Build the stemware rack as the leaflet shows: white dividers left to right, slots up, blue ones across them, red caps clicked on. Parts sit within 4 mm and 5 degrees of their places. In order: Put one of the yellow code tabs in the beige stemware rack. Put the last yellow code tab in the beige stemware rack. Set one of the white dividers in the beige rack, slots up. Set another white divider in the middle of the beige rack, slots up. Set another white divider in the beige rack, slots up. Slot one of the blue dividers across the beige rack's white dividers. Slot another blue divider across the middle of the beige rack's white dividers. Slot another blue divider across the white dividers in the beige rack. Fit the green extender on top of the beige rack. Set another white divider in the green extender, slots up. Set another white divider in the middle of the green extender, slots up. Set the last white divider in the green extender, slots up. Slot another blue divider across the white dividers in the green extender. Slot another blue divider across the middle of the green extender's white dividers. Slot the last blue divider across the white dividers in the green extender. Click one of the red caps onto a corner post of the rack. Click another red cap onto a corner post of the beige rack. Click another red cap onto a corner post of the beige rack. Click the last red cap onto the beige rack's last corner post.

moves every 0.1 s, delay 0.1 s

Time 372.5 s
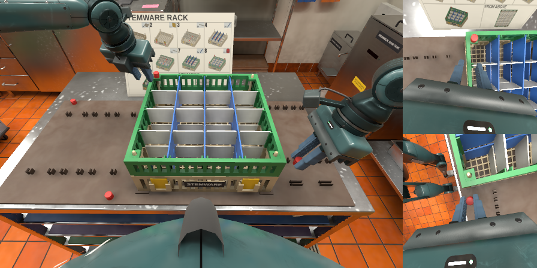C548 R555589313466594501502499600017e632531265 L460580372510592539597500474028e404516296 E500548

R492482553499510500500 L484508441489500503500e475496478
R491493560500511500500 L484508441489500503500e476498477
R490498562501512500500 L484507441489500503500e477500477
R490500562501512500500 L484507441489500503500e477502476
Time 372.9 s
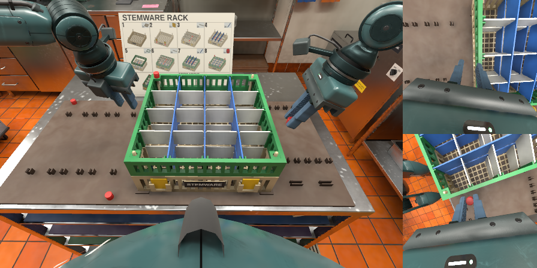C548 R552579334466594504515501599017e624525279 L453583345506597524597501474028e393514286 E500548

R491501562501512500500 L484508441489500503500e479503476
R491501563501512500500 L484509441489500503500e480506476
R491501563501512500500 L485512444490500503500e480508476
R492502561502511499500 L487523455492500502500e487512484
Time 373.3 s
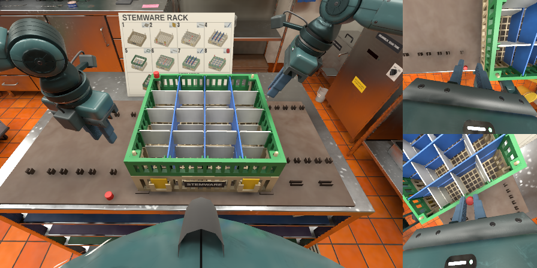C548 R547579365467594510534502594017e604525299 L446587316502600508597500474028e381517272 E500548

R492502558502511499500 L491534468494500501500e490519492
R493502551501510500500 L495543482496500501500e496524503
R495504540501508500500 L499546494e500522510
R498508524 L500536499499500500500e502519509
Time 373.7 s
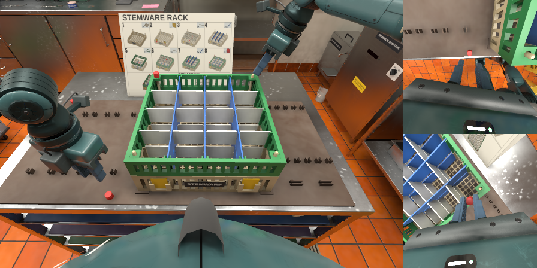C548 R544579388469594516548501588017e583528309 L443603304500600500597500474028e379526273 E500548

R500512509501502499500 L500522499e499516503
R501509502 L500510500
hold
hold
